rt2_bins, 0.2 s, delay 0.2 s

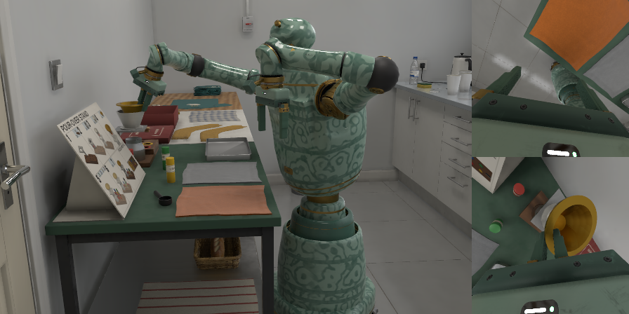R 635 -251 224, 27 -34 -90, 55 -72 43, 14. L 418 332 214, 0 0 -100, 0 -100 0, 110. Base. Camera 1085 1500 492, -41 -87 -25, -90 43 -2

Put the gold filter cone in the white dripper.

0 129 128 124 128 128 128 255 128 128 128 128 128 128 0 128 128 128
